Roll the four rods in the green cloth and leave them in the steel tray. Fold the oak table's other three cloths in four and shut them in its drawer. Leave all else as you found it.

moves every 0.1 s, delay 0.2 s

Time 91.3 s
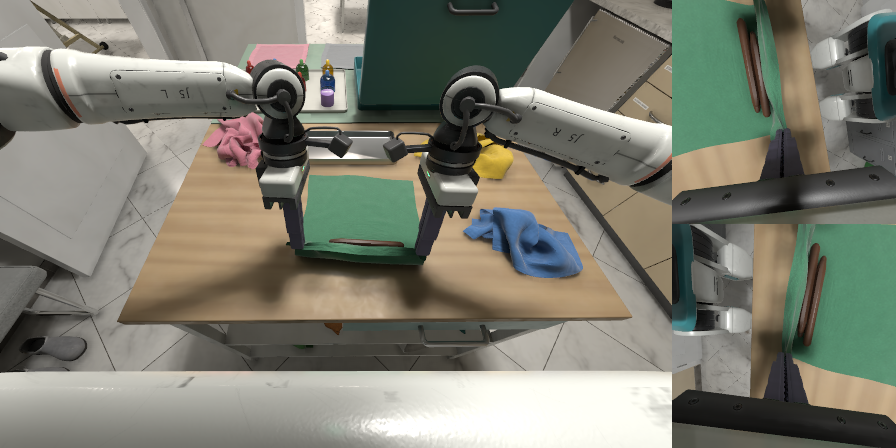C555 R541608310500595470508530595002e603548289 L481608314500595469492469405002e415530303 E500555

R500505517491500500500e481496512 L500505517492500500500
R500504514493500500500e483498510 L500505514493500500500
R501503508e491496506 L500503508
Re497498502
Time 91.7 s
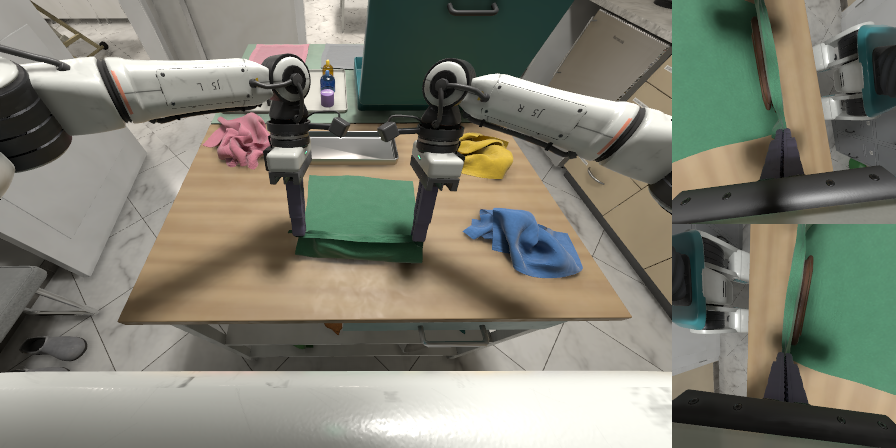C555 R541609317499590457508543590002e596546294 L481609321500590456492456410002e423535305 E500555

R500500500
R500500500500500500500
hold
R500500500
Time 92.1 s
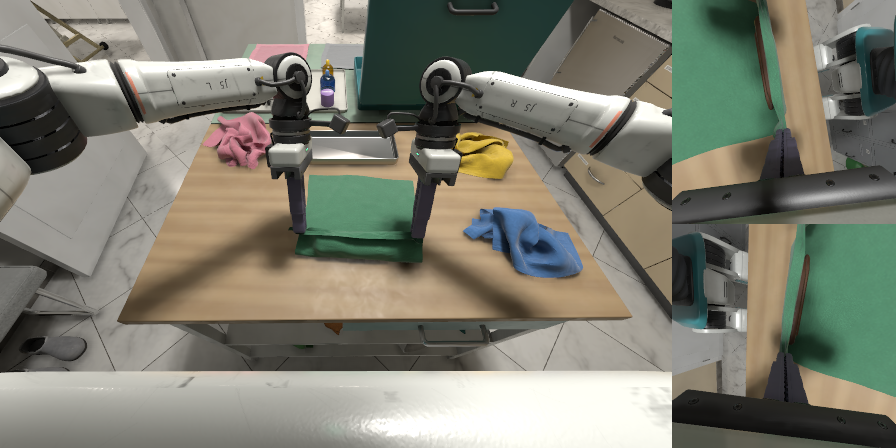C555 R541609318499590457508543590002e595545295 L481609322500590456492456410002e424535305 E500555

L500500500499500500500
R500500501 L500501501
R500503506498500500500e493496504 L500503505498500500500
R500506511496500500500e485496508 L500506510496500500500
